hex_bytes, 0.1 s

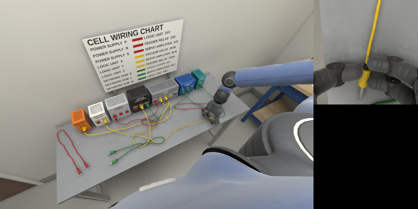R 372 823 513, 0 100 0, -42 0 91, 5, tips 0 -16 159, 15 11 160, -15 13 160. Base. Head -26 52. Camera 829, 0 79 62, 100 0 0

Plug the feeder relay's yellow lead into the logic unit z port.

8018037C4800800800FFF80080D7FB800800800800800800800800800800800
